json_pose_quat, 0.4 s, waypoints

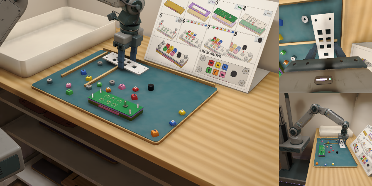R 644 -47 812, -3 10 -100, 98 18 -1, 57. Camera -167 -991 1428, 58 63 -52, 73 -68 0
{"arm": {"position": [0.644, -0.047, 0.812], "rotation": [0.041, -0.641, -0.766, -0.029], "gripper": 0.057}}

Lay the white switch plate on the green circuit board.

{"arm": {"position": [0.639, -0.052, 0.827], "rotation": [0.039, -0.641, -0.766, -0.027], "gripper": 0.053}}
